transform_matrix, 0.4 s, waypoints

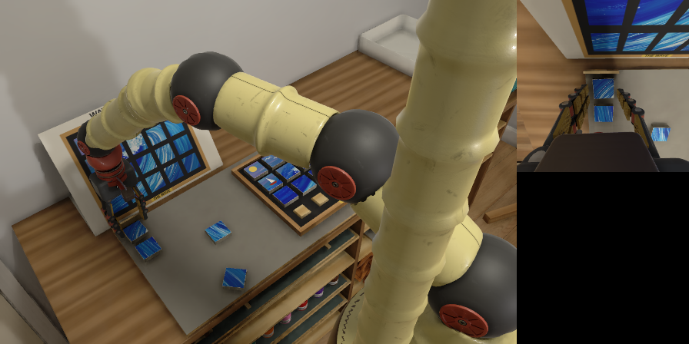R 641 450 70, 0 0 -100, 36 -93 0, 59. Base. Camera -159 341 940, 68 -20 -70, -33 -94 -5
matrix: 0.934 0.358 0.002 0.641 0.358 -0.934 0.004 0.450 0.003 -0.003 -1.000 0.070; gripper: 0.059
base: 0.000 0.000 0.000

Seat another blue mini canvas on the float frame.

matrix: 0.932 0.362 0.001 0.641 0.362 -0.932 0.004 0.449 0.003 -0.003 -1.000 0.038
